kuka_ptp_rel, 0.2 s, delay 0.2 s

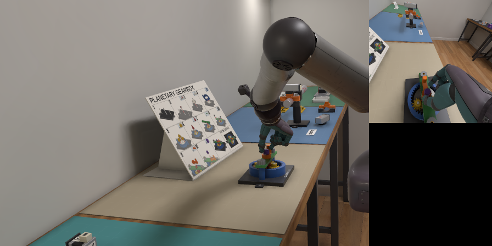R joints -56 59 -78 122 34 28 87, 457 -157 93, 41 -14 -90, -35 -94 -1, 15, tips 15 26 125, 15 67 125, 6 44 73, -10 40 66, -21 39 59. Torso joints 683. Camera -91 1127 467, 54 -82 -20, -84 -53 -8

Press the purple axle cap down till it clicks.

PTP_REL {A1 -0.01, A2 -0.21, A3 -0.36, A4 -0.12, A5 -0.23, A6 0.25, A7 -0.16}
GRIP(15.1)
